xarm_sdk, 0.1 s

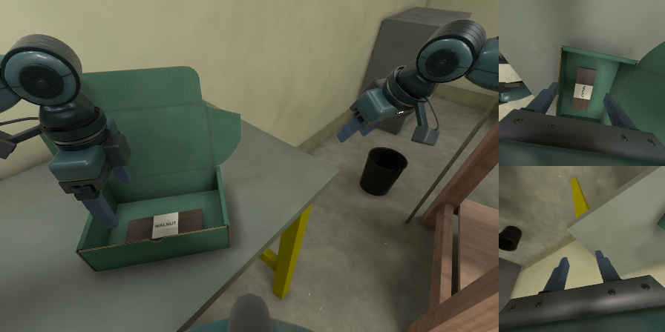R 535 -221 152, 41 21 -89, -42 91 2, 50. L 375 220 131, 0 0 -100, 99 16 0, 85. Base. Head 0 42. Camera 113 -1 436, 74 0 -67, 0 -100 0
right.set_servo_cartesian([535.3, -220.5, 151.6, 178.8, 27.6, -155.9])
right.set_gripper_position(384)
left.set_servo_cartesian([375.0, 219.9, 130.9, -179.9, -0.2, 99.1])
left.set_gripper_position(657)
base.move(0.0, 0.0, 0.0)
head.move(0.1, 41.9)

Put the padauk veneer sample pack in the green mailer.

right.set_servo_cartesian([536.0, -220.1, 152.1, 179.0, 27.5, -155.5])
left.set_servo_cartesian([347.0, 279.9, 138.9, -179.4, -0.3, 97.1])
base.move(-0.1, 0.1, 0.0)
